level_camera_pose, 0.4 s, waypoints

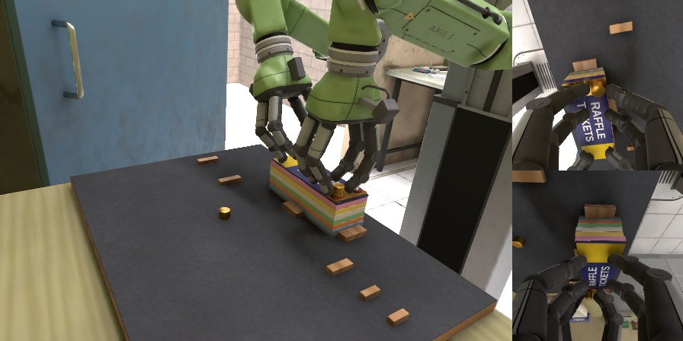R 81 237 578, 29 86 -42, 83 0 56, 24, tips 18 -20 146, 18 20 146, -18 20 147, -18 -20 147. L 120 241 487, 0 100 0, -94 0 -35, 18, tips 18 17 147, 18 -17 146, -18 -17 147, -18 17 147. Base. Camera 1235, 2 43 90, 100 -6 0
R520559394529586458583500556024t500500500i500500500m500500500r500500500 L530560372500600500406500465018t500500500i500500500m500500500r500500500 B500500500

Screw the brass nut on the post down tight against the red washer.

R520561395529586458583500556029t501499501i500505501 L527560369500600500467500406018
